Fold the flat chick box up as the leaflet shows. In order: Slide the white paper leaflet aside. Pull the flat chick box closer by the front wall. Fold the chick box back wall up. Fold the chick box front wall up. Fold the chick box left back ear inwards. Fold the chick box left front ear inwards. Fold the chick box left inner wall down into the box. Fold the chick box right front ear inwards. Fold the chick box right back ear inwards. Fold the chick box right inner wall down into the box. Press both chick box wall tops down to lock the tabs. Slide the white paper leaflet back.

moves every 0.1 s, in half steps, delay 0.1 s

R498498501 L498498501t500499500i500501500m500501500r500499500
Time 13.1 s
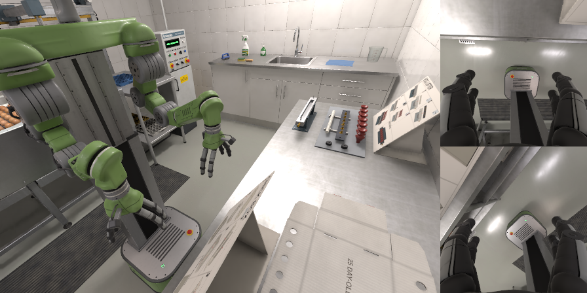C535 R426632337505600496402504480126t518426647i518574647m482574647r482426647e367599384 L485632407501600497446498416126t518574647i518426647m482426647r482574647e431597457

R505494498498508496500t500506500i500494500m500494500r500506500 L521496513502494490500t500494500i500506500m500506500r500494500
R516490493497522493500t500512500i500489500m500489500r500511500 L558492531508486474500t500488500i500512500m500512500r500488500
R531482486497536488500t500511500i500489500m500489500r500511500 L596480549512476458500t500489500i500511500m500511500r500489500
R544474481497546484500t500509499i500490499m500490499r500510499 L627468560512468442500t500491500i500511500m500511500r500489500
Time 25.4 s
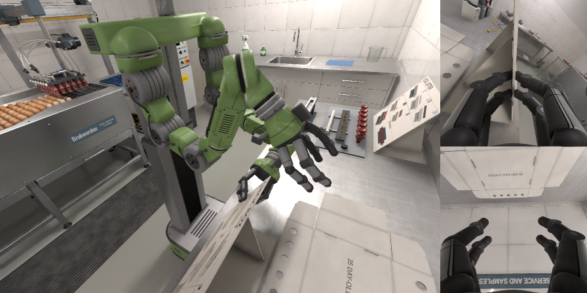C535 R544574327560569461554500584084t518450647i518550647m482550647r482450647e476597377 L507620348434530431428450547000t518506646i518493646m482493646r482506646e510597458

hold
hold
L486498482
L470498456
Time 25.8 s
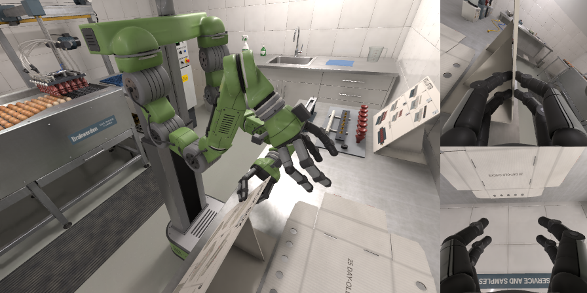C535 R544574327560569461554500584084t518450647i518550647m482550647r482450647e476597377 L507620347434530431428450547000t518506646i518493646m482493646r482506646e510597457

L455498436
L448498424
L444498420
L446498421
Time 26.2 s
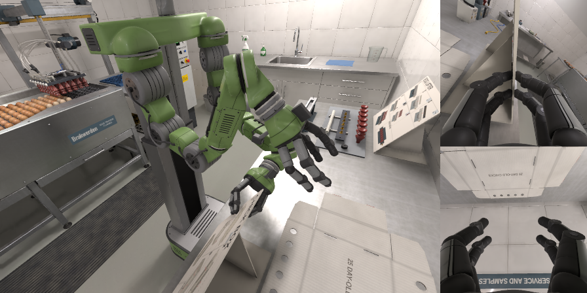C535 R544574327560569461555500584084t518450647i518550647m482550647r482450647e476597377 L498620332434530431428449548000t518506646i518493646m482493646r482506646e509594445

L454498433
L463498450t500492496i500512494m500512494r500490495
L481498476t500497499i500504499m500504499r500496499
L493498494t500501500i500499500m500499500r500501500
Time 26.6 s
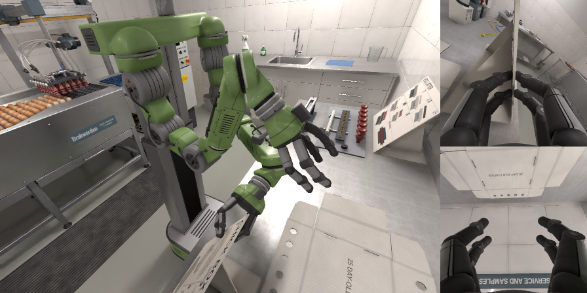C535 R544574327560569461555500584084t518450647i518550647m482550647r482450647e476597377 L489620319434530431428449548000t518507646i518493646m482492646r482507646e507589435

Lt500501500i500499500m500499500r500501500
Lt500502500i500498500m500498500r500502500
Lt500502500m500498500r500502500
Lt500506500i500495500m500495500r500505500
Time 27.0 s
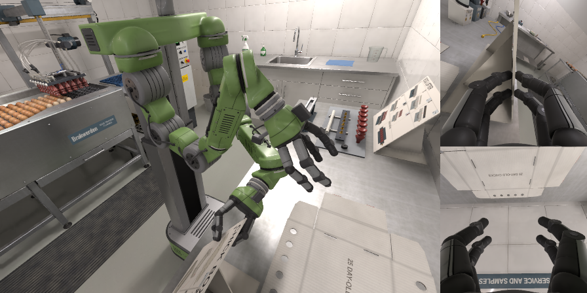C535 R544574327560569461554500584084t518450647i518550647m482550647r482450647e476597377 L488620318434530431428450547003t518509647i518490647m482490647r482509646e507589435

Lt500509500i500491500m500492500r500509500
Lt500508500m500493500r500508500
Lm500495500r500506500
hold
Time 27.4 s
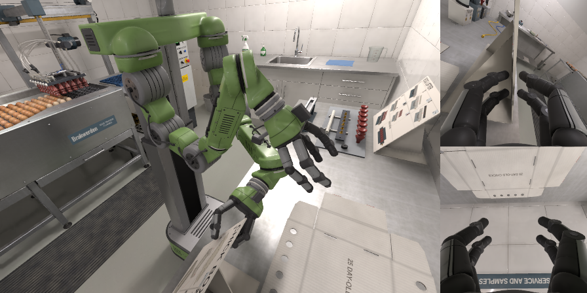C535 R544574327560569461554500584084t518450647i518550647m482550647r482450647e476597377 L488620318434530431428450547020t518518647i518482647m482483647r482517646e507589435

hold
hold
hold
L515498530t500502500i500498500m500498500r500502500
L533498557t500503500i500497500m500497500r500503500
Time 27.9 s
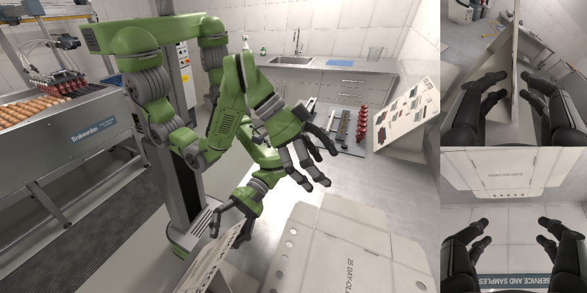C535 R544574327560569461554500584084t518450647i518550647m482550647r482450647e476597377 L490621320434530431428450547023t518519647i518481647m482481647r482519646e507590437

L544496572501500497500t500508500i500492500m500492500r500508500
L550492576501500493500t500512500i500488500m500487500r500513500
L561492587505502487500t500516500i500484500m500484500r500516500
R499502503 L571492596510504483500t500517500i500482500m500482500r500518500
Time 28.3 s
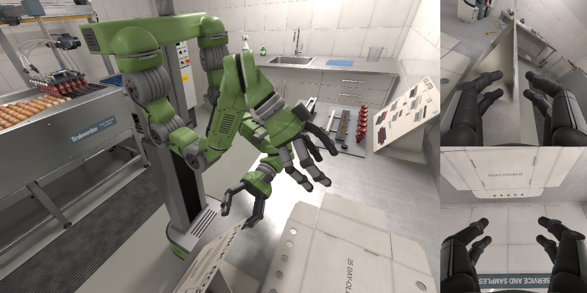C535 R544574327560569461554500584084t518450647i518550647m482550647r482450647e476597377 L501620337436535431425453546048t518532647i518469647m482468647r482531646e509594450

R497520503502500504500 L579490597512504477500t500515500i500484500m500484500r500516500
R498542505503500507500 L581490598514504472500m500490500r500510500
R497560508506500508500 L581492598516504471500
R497570508507500510500 L581492598517504469500
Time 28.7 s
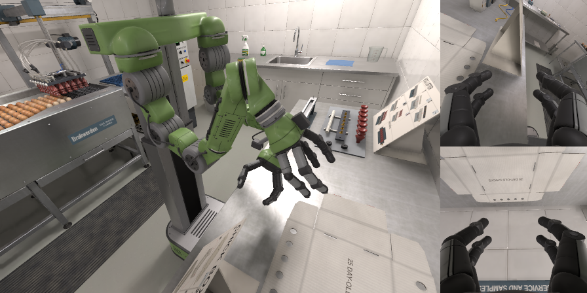C535 R543583328557573463554500584084t518450647i518550647m482550647r482450647e474601379 L519619358443553436418463543077t518547647i518454647m482454647r482546647e511592461

R496574506507498510500 L581490598518504466500
R496576506507498510500 L583490597520506465500
R496574506507500510500 L582492595520506465500
R497574508507500510500 L582492595519504463500
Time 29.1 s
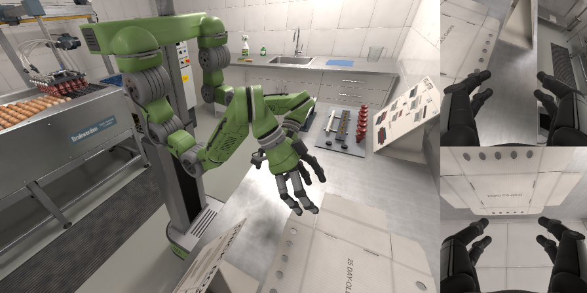C535 R543600329552579467554500584084t518450647i518550647m482550647r482450647e471607382 L537618378458573446411479542078t518547647i518453647m482454647r482546646e513588468

R496574506506500508500 L584492595521504463500
R496574506503500507500 L584490595521504463500
R498572505503500507500 L581490593522504460500
R498572505505498507500 L581492593522504460500
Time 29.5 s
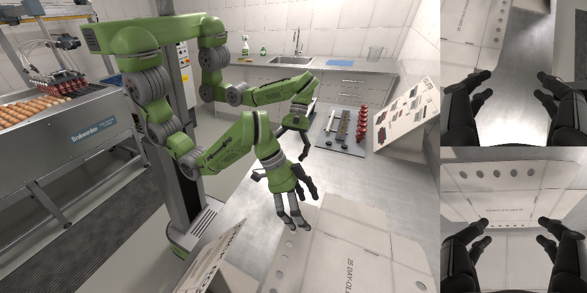C535 R542616330547583470554501584084t518450647i518550647m482550647r482450647e467614386 L556616399479588458409499542078t518547647i518453647m482454647r482546646e514585473

R497574503505500507500 L583492593522504460500
R497576503502500506500 L583492593522504460500
R497576503502500504500 L583492593523504457500
R497572503 L582494591523504457500
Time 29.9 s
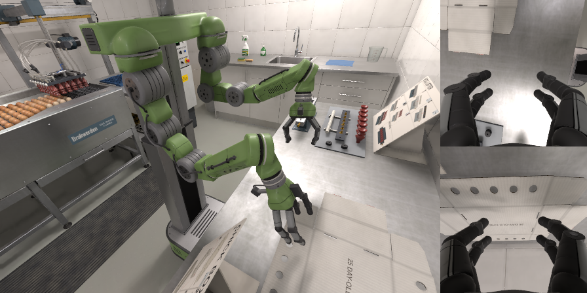C535 R542633330543586473553500585084t518450647i518550647m482550647r482450647e463619389 L575615419506596473413518546078t518547647i518453647m482453647r482546646e514587476

R497564503501500502500 L574494581519504463500
R497552503 L559496566516502471500
R498530501 L534496540512500482500
R498508501 L511498515505500491500
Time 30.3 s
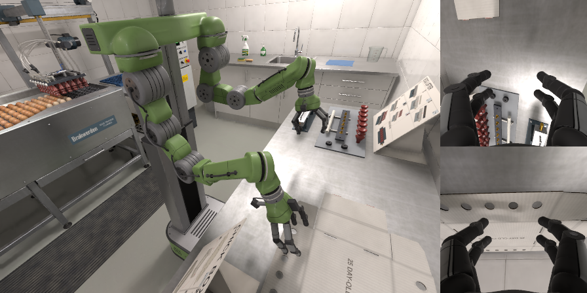C535 R542645330542587473553501585084t518450647i518550647m482550647r482450647e460622391 L589615433525595483419530550078t518547647i518453647m482453647r482546646e515592478

hold
hold
hold
L498498501
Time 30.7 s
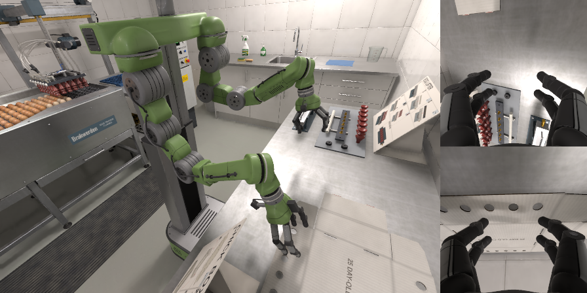C535 R542645330542587473553501585084t518450647i518550647m482550647r482450647e460622391 L589615433526595484419531550078t518547647i518453647m482453647r482546646e515592478

hold
L497498499
hold
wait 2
R502522499
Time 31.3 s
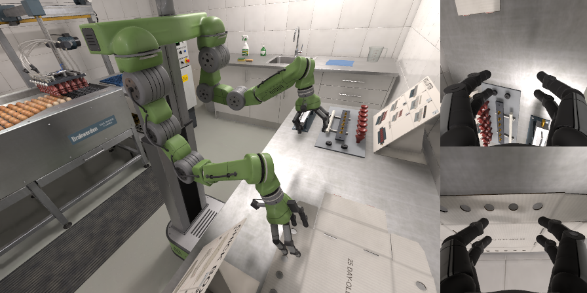C535 R542645330542587473553501585084t518450647i518550647m482550647r482450647e460622391 L589615432527595484419531550078t518547647i518453647m482453647r482546646e515592478

R506544498502500499500
R504542498
R500528500t500505500i500498500m500498500r500502500
R498516501i500495500m500495500r500505500
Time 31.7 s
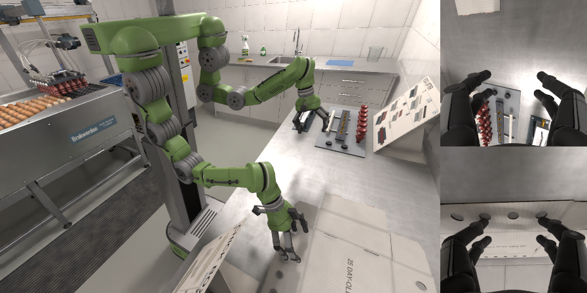C535 R543653330542587474553500585083t518451647i518550647m482550647r482450647e459623392 L589615432526595484419531550078t518547647i518453647m482453647r482546646e515592478

R499510503
Rt500506500i500490500m500492500r500508500
R500510504t500518498i500474497m500477497r500523497
R511510515500498500500t500529495i500459492m500463492r500537492
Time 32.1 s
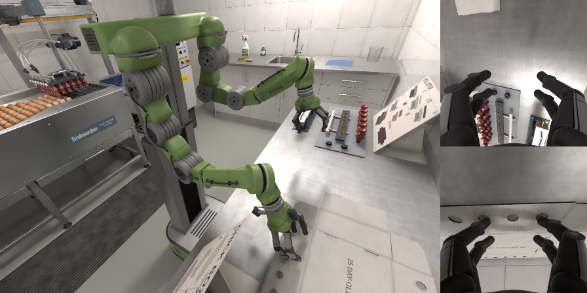C535 R543653330543586473553500585069t518458647i518542646m482538646r482462646e459623392 L589615433527595484419531550078t518547647i518453647m482453647r482546646e515592478

R523510529500496500500t500522496i500468494m500472494r500528494
R535510546501494502500t501516497i500481497m500494499r500506499
R544512562503494501500t501509500i500495500m500516505r500484505 L500500500
R542510571502494499500t501501500i500506501m500528505r500472505
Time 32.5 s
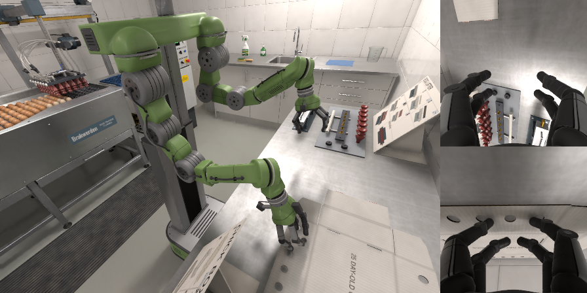C535 R550653338543586474551501586059t518459646i518534646m482519643r482481643e462623394 L589615432527595484419531550078t518547647i518453647m482453647r482546646e515592478

R536510578t500501500
R528510581502496499500
R523510584
R516510587503496501500
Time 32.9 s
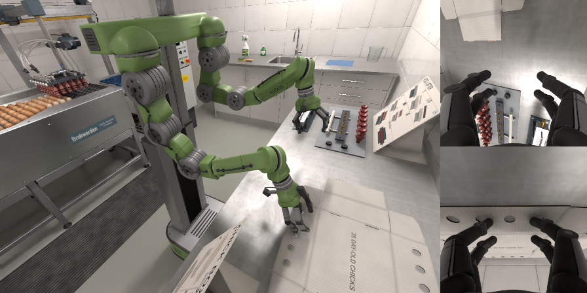C535 R557653355544586475549500587061t518458646i518535646m482541646r482459646e463624399 L589615433527595484419531550078t518547647i518453647m482453647r482546646e515592478

R507510588
R503510588
R497510589
R490510589
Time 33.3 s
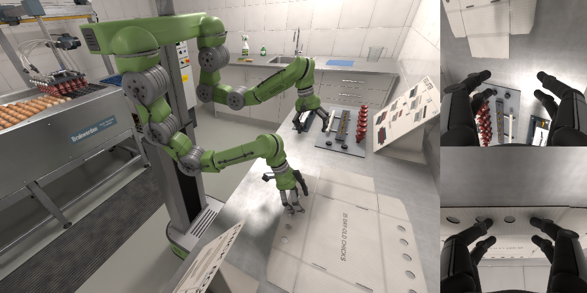C535 R559653373544586476548500588062t518458646i518536646m482541646r482459646e460625405 L589615433527595484419531550078t518547647i518453647m482453647r482546646e515592478

R484510590
R476510586
R468510583
R459510581501502502500
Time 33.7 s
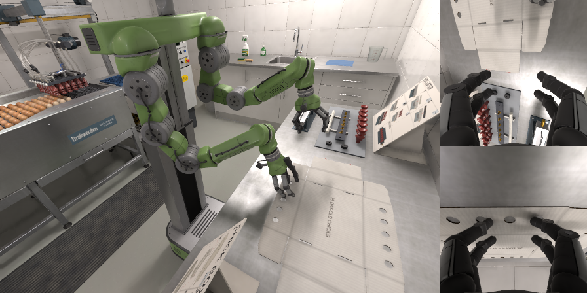C535 R555653391545586476548500588062t518458646i518536646m482541646r482459646e455626410 L589615433526595484419531550078t518547647i518453647m482453647r482546646e515592478

R451510578
R446510573502502506500
R444510568505504511500
R442510562509504516500
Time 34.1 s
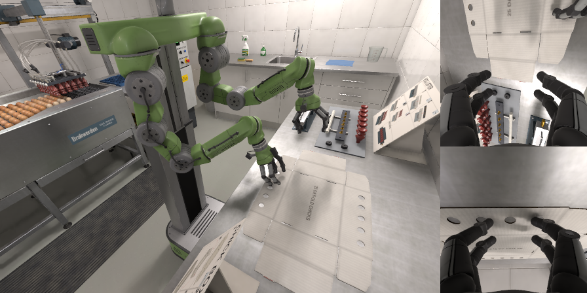C535 R544653406542588476550500587063t518459646i518538646m482541646r482459646e448627413 L589615433526595484419531550078t518547647i518453647m482453647r482546646e515592478

R438510559511504521500
R436512558512504523500
R435512556512504523500
R433512553512502523500t501499500i500504500m500502500r500498500
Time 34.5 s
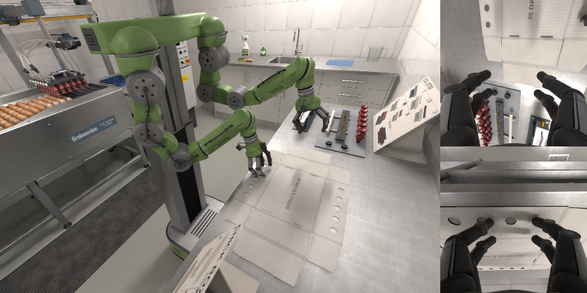C535 R532654418528595483553499585064t518459646i518539646m482541646r482459646e445626414 L589615433526595484419531550078t518547647i518453647m482453647r482546646e515592478

R433510551514502522500t501495501i500507501m500505501r500495501
R441512545513502520500t501493500i500509501m500507500r500493500
R454512535509502516500t501493500
R473510518t501494500i500506500
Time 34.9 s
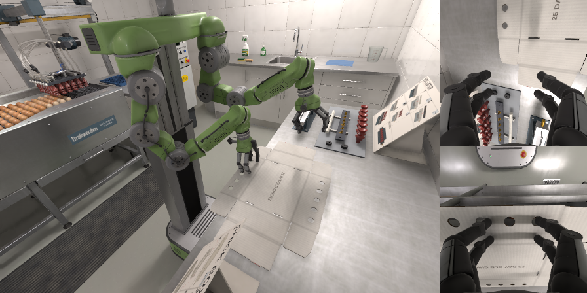C535 R520655428515598491554500584075t518454646i518545647m482547647r482453646e443624414 L589615433526595484419531550078t518547647i518453647m482453647r482546646e515592478

Rr500498500
Ri500506500
Rm500501501
R494504502t500497501i500507500m500502501r500498501 L497500497
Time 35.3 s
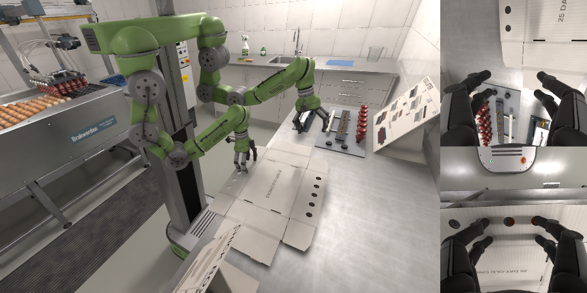C535 R519655428514599491554500584078t519452646i518546647m482548646r482453646e443624413 L589615433526595484419531550078t518547647i518453647m482453647r482546646e515592478

R494494502r500497501 L496508480502500504500
R494482502t500502500i500501500m500497500r500503500 L494518461506500508500e523504473
R498476501t500507500i500492500m500492500r500508500 L494526446507500510500
R498476496500496500500t500518498i500473497m500476497r500524497 L495530437507500512500
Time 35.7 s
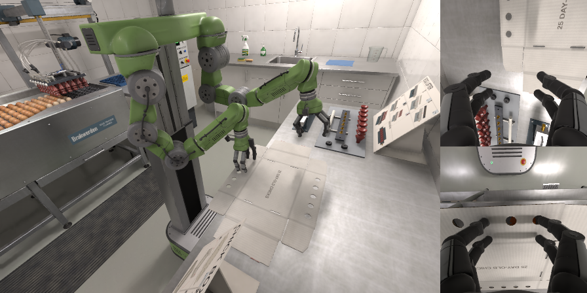C535 R518652429514599491554500584078t519453647i518547647m482546647r482454647e443623414 L588619425521597487418525551078t518547647i518453647m482453647r482546646e518592473

R487480475497472503500t500527495i500460491m500463492r500537492 L493530433508500514500
R476482454491446504500t500498500i500503500m500501500r500499500 L492530431507500512500
R470482439487426506500t500494501i500511502m500509502r500491502 L492530431507500512500
R465484434483412507500t500498502i500511503m500510503r500490503 L491530434507500512500
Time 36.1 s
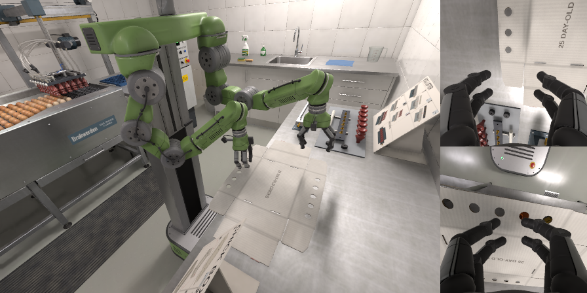C535 R515648420514599491521506598053t519463646i518532646m482531646r482469646e437619412 L587626410511599494416513552078t518547647i518453647m482453647r482546646e525588463

R467488438483406507500t500502501i500504501m500504501r500496501 L491530434507500512500
R473490446483406507500t500501500 L494532435506500513500
R479494457483406505500 L496532434506500513500
R483500466483408505500 L497532436506500513500
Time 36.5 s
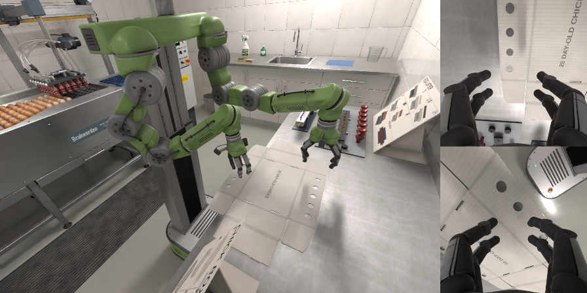C535 R509646408516598490452517586054t519465647i518535647m482535647r482465647e428615411 L585633396501600500415500553078t518547647i518453647m482453647r482546646e531582450

R488504477483418507500 L494528441505500511500
R491510489487434506500e477478501 L496526454504500509500e515488474
R495526498492462501500e485484500 L499538472507500510500e529482461
R497538503494488496500 L502550490508500514500
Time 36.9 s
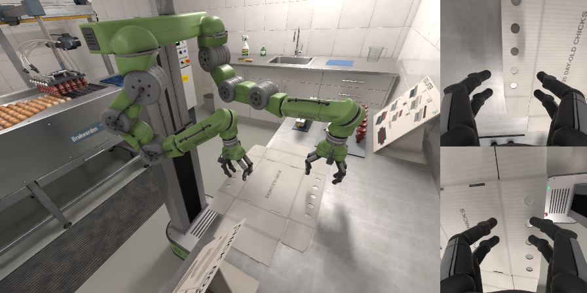C535 R507649404518598489417521552054t519465646i518535647m482535647r482465647e423612411 L584640386491599506415490552078t518547647i518453647m482453647r482546646e538576440

R499536503498498494500 L501554502507500512500
R499526503498500494500e494506501 L494550507504500509500e520504485
R497516503e493500499 L486532513503500507500e504518498
Re498510501 L477512517502500506500
